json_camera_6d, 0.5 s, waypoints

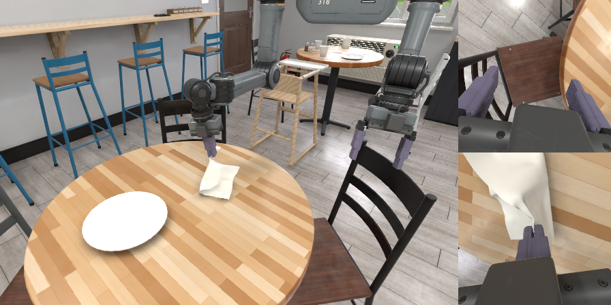R -56 -1 898, 18 86 47, -95 4 29, 2. L 359 15 665, -17 95 27, -97 -22 14, 94. Base. Camera 1330, 0 -85 -52
{"right": {"position": [-0.056, -0.001, 0.898], "rotation": [-0.237, 0.503, -0.831, -0.955, 0.038, 0.295], "gripper": 0.002}, "left": {"position": [0.359, 0.015, 0.665], "rotation": [-0.192, 0.241, -0.951, -0.966, -0.216, 0.140], "gripper": 0.094}, "base": [0.000, 0.000, 0.000]}

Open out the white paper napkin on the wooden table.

{"right": {"position": [-0.116, -0.002, 0.914], "rotation": [-0.236, 0.506, -0.830, -0.918, 0.163, 0.360], "gripper": 0.000}, "left": {"position": [0.359, 0.015, 0.665], "rotation": [-0.192, 0.241, -0.951, -0.966, -0.217, 0.140], "gripper": 0.094}, "base": [0.000, 0.000, -0.001]}
